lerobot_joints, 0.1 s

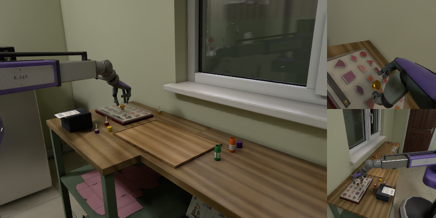R joints -40 86 193 -10 -50 16, 653 502 73, 0 0 -100, 88 48 0, 46, tips 15 17 122, 24 78 123, 6 78 123, -8 32 78, -18 32 70. Torso joints 584. Base. Camera 307 -787 429, 40 87 -29, 90 -43 -3
{"j1.pos": -40.4, "j2.pos": 85.7, "j3.pos": 192.8, "j4.pos": -9.6, "j5.pos": -49.7, "j6.pos": 15.8, "grip.pos": 50, "thumb_x.pos": 15.0, "thumb_y.pos": 16.8, "thumb_z.pos": 121.7, "index_x.pos": 23.6, "index_y.pos": 78.4, "index_z.pos": 123.1, "middle_x.pos": 6.1, "middle_y.pos": 77.6, "middle_z.pos": 122.7, "ring_x.pos": -8.3, "ring_y.pos": 31.6, "ring_z.pos": 77.9, "little_x.pos": -18.3, "little_y.pos": 32.4, "little_z.pos": 70.4, "t1.pos": 584.5, "forward.pos": 0.0, "left.pos": 0.0, "turn_left.pos": 0.0}

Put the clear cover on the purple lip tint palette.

{"j1.pos": -40.3, "j2.pos": 89.5, "j3.pos": 183.5, "j4.pos": -9.1, "j5.pos": -53.3, "j6.pos": 14.9, "grip.pos": 53, "thumb_x.pos": 14.8, "thumb_y.pos": 15.5, "thumb_z.pos": 121.4, "index_x.pos": 23.5, "index_y.pos": 79.4, "index_z.pos": 122.7, "middle_x.pos": 6.1, "middle_y.pos": 79.7, "middle_z.pos": 122.7, "ring_x.pos": -8.3, "ring_y.pos": 31.0, "ring_z.pos": 77.0, "little_x.pos": -18.1, "little_y.pos": 32.8, "little_z.pos": 71.2, "t1.pos": 584.5, "forward.pos": 0.0, "left.pos": 0.0, "turn_left.pos": 0.0}
